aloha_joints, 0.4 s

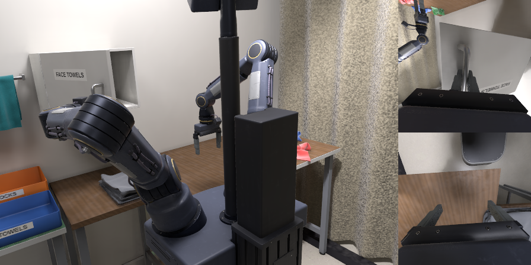R joints 8 17 13 114 -29 55 22, 393 -226 203, 0 0 -100, -1 100 0, 110. L joints -28 -36 -44 125 51 51 -100, 348 250 482, 70 -72 -1, 72 70 1, 12. Torso joints 537. Base. Camera -656 548 665, 79 -55 -28, -58 -81 -6
[-0.494, -0.636, -0.777, 2.173, 0.888, 0.888, -1.753, 0.11, 0.135, 0.297, 0.219, 1.993, -0.514, 0.957, 0.387, 1.00, 0.537, 0.000, 0.000, 0.000]

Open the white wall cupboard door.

[-0.568, -0.611, -0.958, 2.029, 0.806, 1.118, -1.742, 0.00, 0.135, 0.295, 0.219, 1.995, -0.514, 0.955, 0.388, 1.00, 0.537, 0.000, 0.000, 0.000]
